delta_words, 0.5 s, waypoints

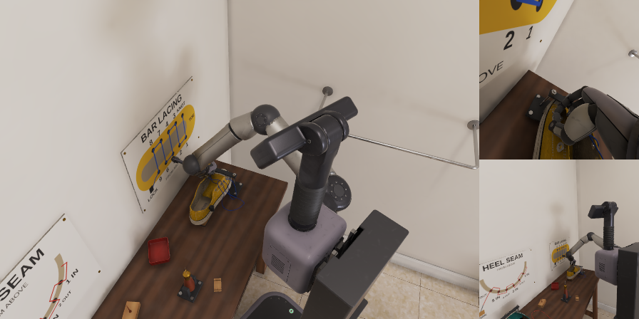R -134 999 858, -18 98 11, 62 3 79, 0, tips 15 33 90, 16 43 92, 6 38 52, -8 36 47. Base. Camera 1098, 0 73 69, 100 0 0

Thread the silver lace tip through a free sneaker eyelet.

R left 15 up 23 away 5 tipaway 12 ccw 4 tipleft 18 open 1t504521483i505479480m500500500r500500500 B500500500
